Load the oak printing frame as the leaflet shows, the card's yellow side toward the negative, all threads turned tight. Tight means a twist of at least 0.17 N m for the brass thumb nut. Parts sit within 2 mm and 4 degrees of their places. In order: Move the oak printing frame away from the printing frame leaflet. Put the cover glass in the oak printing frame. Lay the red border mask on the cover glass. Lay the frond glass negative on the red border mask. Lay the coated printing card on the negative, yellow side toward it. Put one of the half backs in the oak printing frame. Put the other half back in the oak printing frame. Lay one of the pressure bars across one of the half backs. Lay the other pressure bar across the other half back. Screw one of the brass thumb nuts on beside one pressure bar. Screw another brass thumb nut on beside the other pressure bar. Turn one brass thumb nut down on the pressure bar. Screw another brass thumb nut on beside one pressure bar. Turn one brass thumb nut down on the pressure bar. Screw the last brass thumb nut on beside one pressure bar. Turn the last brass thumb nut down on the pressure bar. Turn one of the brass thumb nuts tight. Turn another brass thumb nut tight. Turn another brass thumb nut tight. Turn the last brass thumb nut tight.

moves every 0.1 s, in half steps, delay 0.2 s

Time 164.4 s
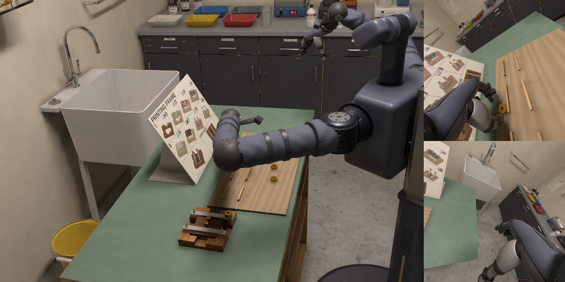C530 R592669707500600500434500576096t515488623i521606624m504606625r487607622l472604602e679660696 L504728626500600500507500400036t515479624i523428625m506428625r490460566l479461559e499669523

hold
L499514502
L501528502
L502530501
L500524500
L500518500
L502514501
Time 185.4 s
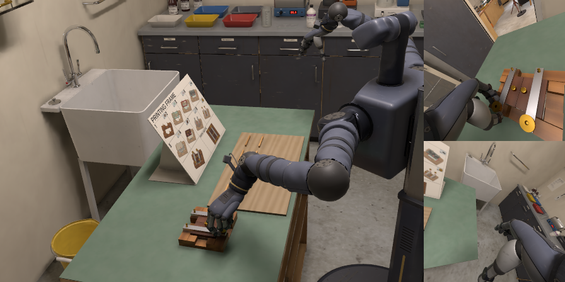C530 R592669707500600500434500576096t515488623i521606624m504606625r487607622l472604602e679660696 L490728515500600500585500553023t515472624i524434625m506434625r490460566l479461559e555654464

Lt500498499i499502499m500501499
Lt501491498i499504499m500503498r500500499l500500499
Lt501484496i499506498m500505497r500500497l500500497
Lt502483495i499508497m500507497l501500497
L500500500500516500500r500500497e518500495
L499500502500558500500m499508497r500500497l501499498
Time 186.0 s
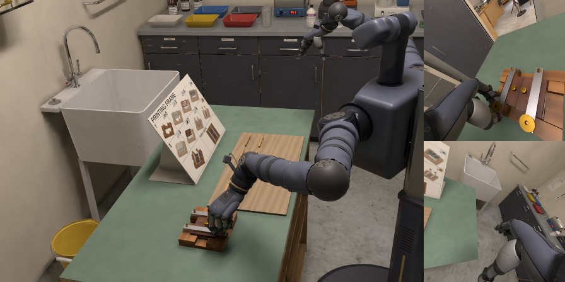C530 R592669707500600500434500576096t515488623i521606624m504606625r487607622l472604602e679660696 L490728515500600500585500553017t515470624i524438626m506438625r490460564l478461557e555654464

L500500500500592500500i498508498l500500498
L502500501500600500500m500507498r500500497l500500498
L502500501500592500500t500485496l500500498e534432514
L500500500502566501500i498510497m500507497r500499497l500499498
L500500500502542501500
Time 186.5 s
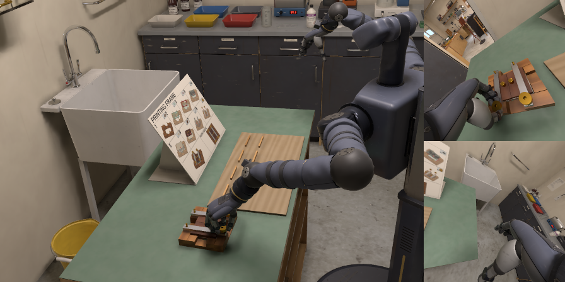C530 R593669707500600500434500576096t515488623i521606624m504606625r487607622l472604602e679660696 L490728515501600499600499490017t516469624i524437626m506438625r490460560l479460554e567647463

L500500500502530501500
L502500501500528500500i499509497r500499499l500499499e473448528
L502500501500528500500e476460525
L499500498499526502500
L499500498499526502500t499485495r499499499e520544474
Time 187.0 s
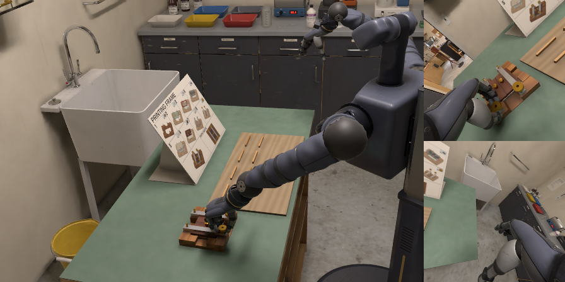C530 R592669707500600500434500576096t515488623i521606624m504606625r487607622l472604602e679660696 L490728515500600500589500454017t516470624i524438625m506439625r490459557l478459552e564631469

L499500498500532500500e530574461
L501500498501548498500
L501500498500560500500
L500500500500566500500
L500500500498580499500
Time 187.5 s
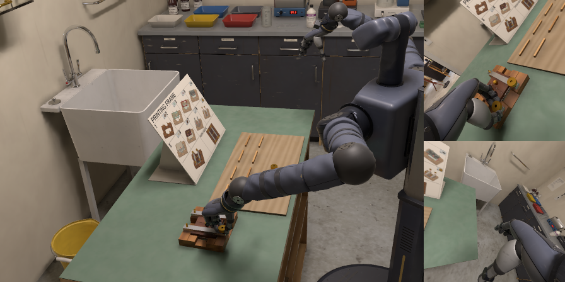C530 R592669707500600500434500576096t515488623i521606624m504606625r487607622l472604602e679660696 L490728515500600500568500427017t515470624i524438625m506439625r490458556l478458551e568644463

L500500500498598499500
L500500500500608500500
L500500500500610500500
L500500500498610499500
L500500500498610499500
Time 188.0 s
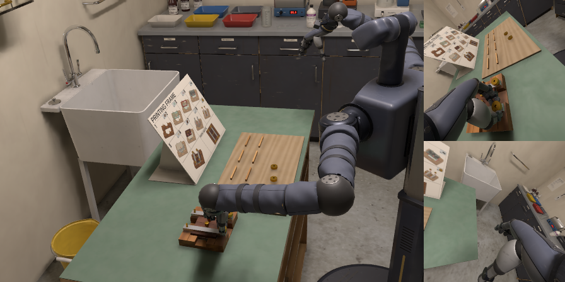C530 R592669707500600500434500576096t515488623i521606624m504606625r487607622l472604602e679660696 L490728515500600500490500400017t515470624i524438625m506439625r490458556l478458551e558664462

L500500500498608499500
L501500498498608499500
L501500498498610501500
L500500500498606501500
L500500500498572499500
